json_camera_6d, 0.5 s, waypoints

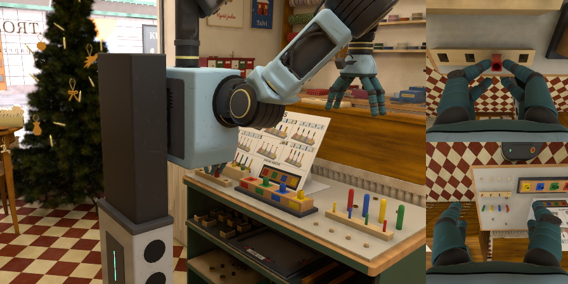R 366 -89 958, -2 97 23, -61 -19 77, 112, tips 19 -66 131, 19 66 131, -19 66 131, -19 -66 131. L 1 105 1401, -2 97 22, 61 19 -77, 17, tips 19 16 131, 19 -17 131, -19 -16 131, -19 15 131. Base. Camera 481, 1 -97 -23
{"right": {"position": [0.366, -0.089, 0.958], "rotation": [-0.793, 0.126, -0.596, -0.609, -0.189, 0.771], "gripper": 0.112, "thumb": [0.019, -0.066, 0.131], "index": [0.019, 0.066, 0.131], "middle": [-0.019, 0.066, 0.131], "ring": [-0.019, -0.066, 0.131]}, "left": {"position": [0.001, 0.105, 1.401], "rotation": [0.790, -0.126, 0.600, 0.612, 0.187, -0.768], "gripper": 0.017, "thumb": [0.019, 0.016, 0.131], "index": [0.019, -0.017, 0.131], "middle": [-0.019, -0.016, 0.131], "ring": [-0.019, 0.015, 0.131]}, "base": [0.000, 0.000, 0.000]}

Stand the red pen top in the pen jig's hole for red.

{"right": {"position": [0.365, -0.089, 0.958], "rotation": [-0.793, 0.129, -0.595, -0.609, -0.185, 0.772], "gripper": 0.112, "thumb": [0.019, -0.066, 0.131], "index": [0.019, 0.066, 0.131], "middle": [-0.019, 0.066, 0.131], "ring": [-0.019, -0.066, 0.131]}, "left": {"position": [0.007, 0.054, 1.385], "rotation": [0.792, -0.129, 0.597, 0.611, 0.184, -0.770], "gripper": 0.000, "thumb": [0.019, 0.006, 0.128], "index": [0.019, -0.003, 0.126], "middle": [-0.019, -0.002, 0.126], "ring": [-0.019, 0.001, 0.126]}, "base": [0.000, 0.000, 0.000]}
